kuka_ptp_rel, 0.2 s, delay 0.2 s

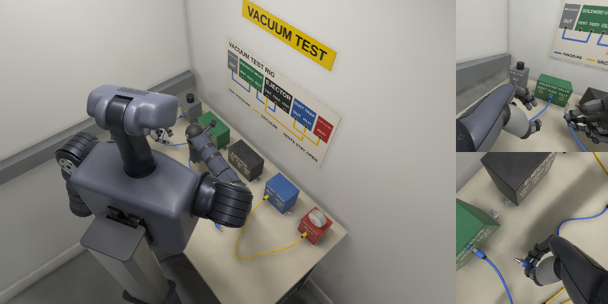R joints 32 -2 -54 81 22 -93 172, 492 96 82, 36 60 -71, -28 -65 -70, 7, tips 14 35 124, 23 58 126, 6 57 125, -10 42 56, -22 42 51. L joints -9 17 10 105 63 -52 4, 490 223 132, 19 -72 -67, -98 -13 -13, 26, tips 15 -26 124, 23 -67 125, 6 -67 125, -10 -40 66, -22 -39 60. Torso joints 871. Base. Camera -296 -352 1246, 57 21 -79, 35 -94 1

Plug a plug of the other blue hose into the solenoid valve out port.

R: PTP_REL {A1 -0.48, A2 -0.41, A3 1.13, A4 -0.57, A5 -0.10, A6 0.52, A7 -0.13}
R: GRIP(0.0)
L: PTP_REL {A1 0.05, A2 -0.07, A3 -0.10, A4 -0.14, A5 -0.09, A6 0.08, A7 -0.07}
SET_torso({t1 0.9})
